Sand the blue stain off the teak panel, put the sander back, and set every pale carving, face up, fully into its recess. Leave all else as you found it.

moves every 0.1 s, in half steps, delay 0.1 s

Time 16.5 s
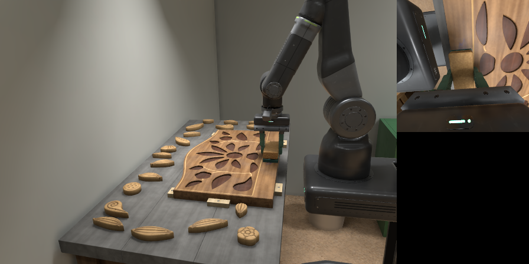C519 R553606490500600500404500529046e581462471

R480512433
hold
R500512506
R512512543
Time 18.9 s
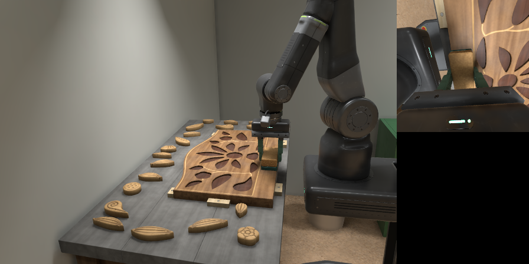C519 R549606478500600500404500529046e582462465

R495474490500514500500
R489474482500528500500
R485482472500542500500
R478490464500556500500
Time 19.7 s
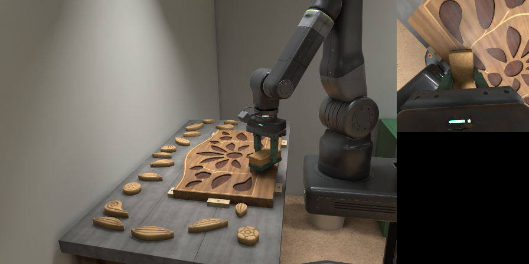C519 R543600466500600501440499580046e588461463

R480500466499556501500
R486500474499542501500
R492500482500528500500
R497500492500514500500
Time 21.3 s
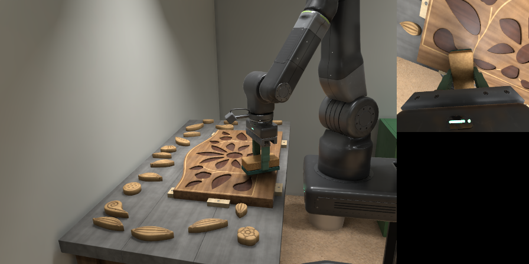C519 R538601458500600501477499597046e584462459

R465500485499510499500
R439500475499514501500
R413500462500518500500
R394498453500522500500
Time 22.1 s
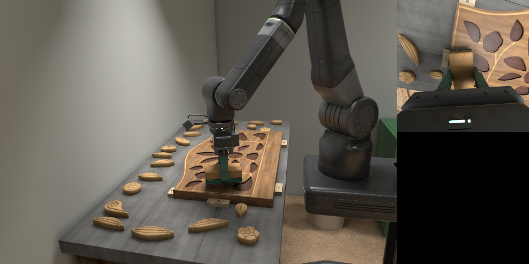C519 R507601444500600500501500600046e563469450

R383498448501526501500
R387500449500524503500
R400506455499522501500
R416512464499518501500
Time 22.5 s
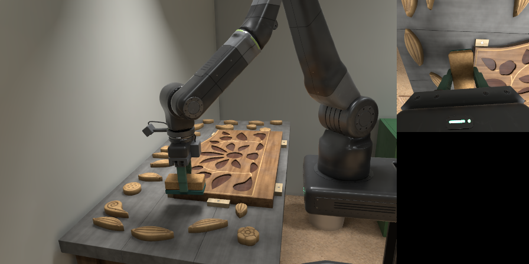C519 R481601433500600501520499598046e547478443

R444520476499512501500
R470526486499506501500
R490528496
R499530501
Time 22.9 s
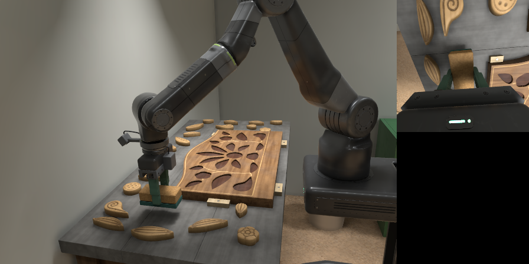C519 R467605427500600500529500596046e537486439

R501528501
R503526500
R503518500
R503512503
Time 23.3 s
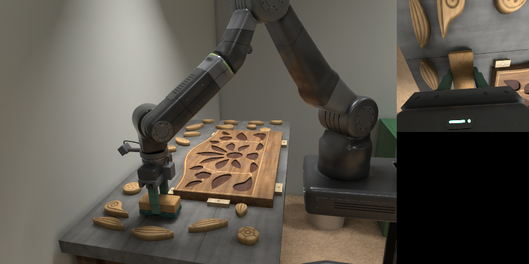C519 R467612426500600500529500596046e534490438

hold
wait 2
R501500501500500500511
hold
hold
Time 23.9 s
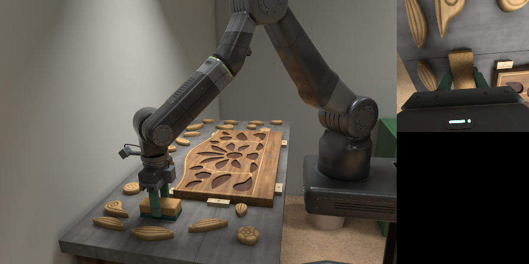C519 R467613427500600500529500596046e533490437

hold
hold
hold
R503494500
R503488500
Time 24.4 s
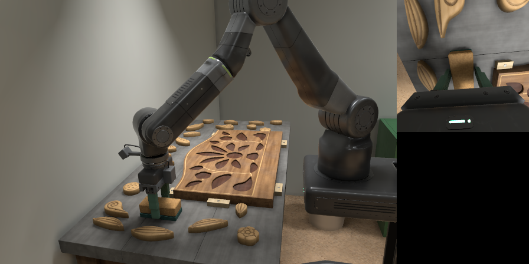C519 R467614427500600500529500596057e533491437

R501480501
R501470501
R497464503500504500500
R489464503500508500500
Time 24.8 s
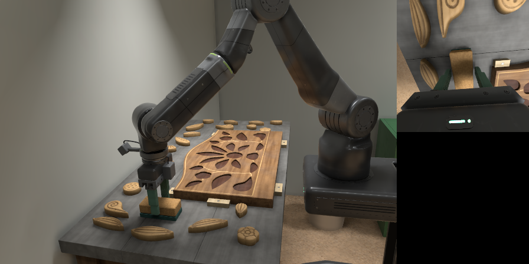C519 R467610427500600500529500596057e535489438

R471468509500518500507
R448474515500530500500
R426484522500542500500
R409494526500552500500
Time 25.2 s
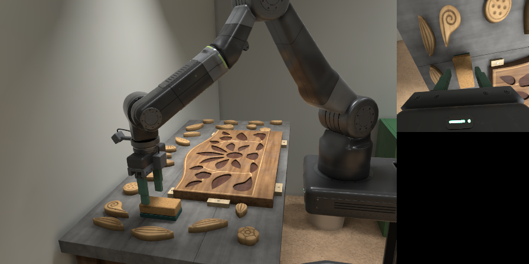C519 R460603428500600500542500591057e534489440

R404500526500554500500
R409504526500550503500
R429506522500542503500
R453508514500530500500
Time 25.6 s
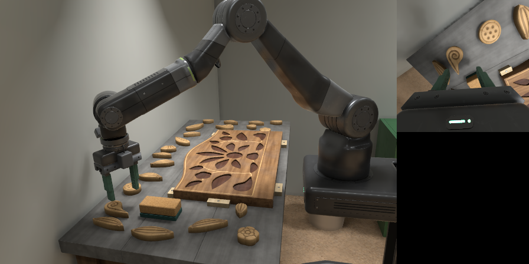C519 R440603433500600500573500569064e522500442

R474508508500516500500
R490506505500506503500
R499502501500502503500
hold
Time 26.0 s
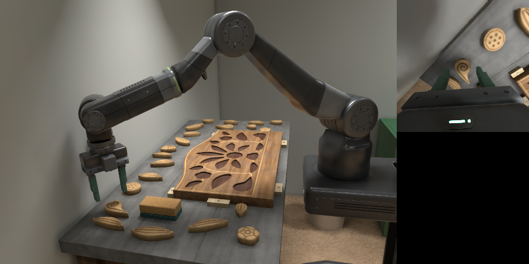C519 R433605435500600500582500557064e517507442

hold
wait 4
R504496501
hold
hold
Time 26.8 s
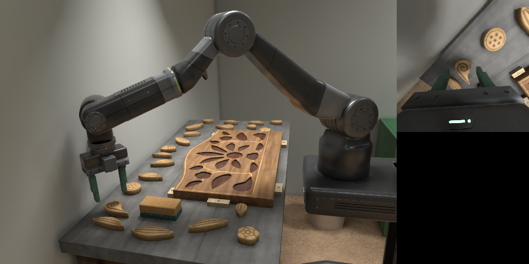C519 R433605435500600500582500557064e517506442

R501498501
hold
R501502501
R501512501
R503524503
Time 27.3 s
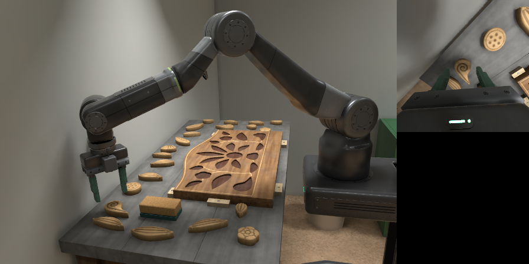C519 R433606435500600500582500557064e517507442

R504532501
R503532500
R503526500
R501518501500500500473
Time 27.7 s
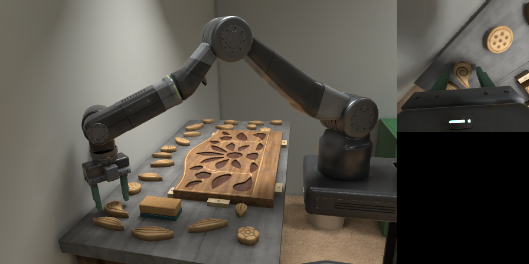C519 R433613435500600500582500557064e515509442

hold
hold
hold
hold
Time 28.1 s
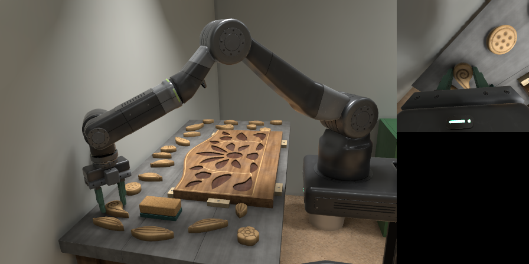C519 R433614435500600500582500557047e514511442

hold
R501492501
R501484501
R504472501
R504460501
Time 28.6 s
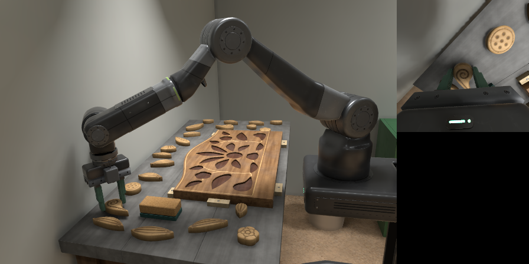C519 R433612435500600500582500557046e515510442

R514454502500494500500
R529452504500484500500
R554460506500470500500
R584474509500454500500
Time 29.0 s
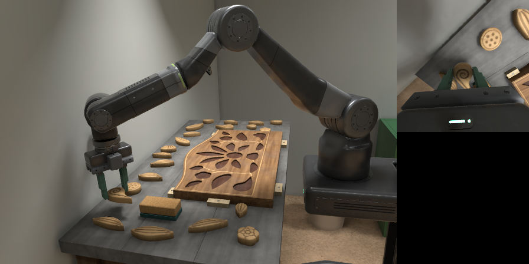C519 R437603436500600500577500563046e519504443

R610486510500440500500
R625492514499432499500
R631496513500428497500
R634498513501426499500
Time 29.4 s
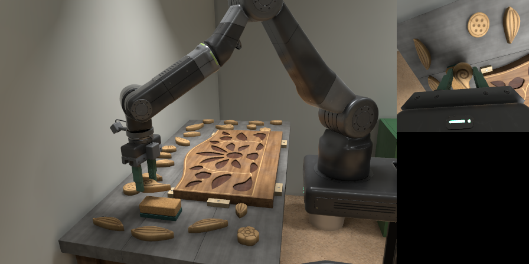C519 R461601438500600499541501591046e533488445

R635498512500424500500
R634498513500424500500
R634498513501426499500
R634498513501426499500
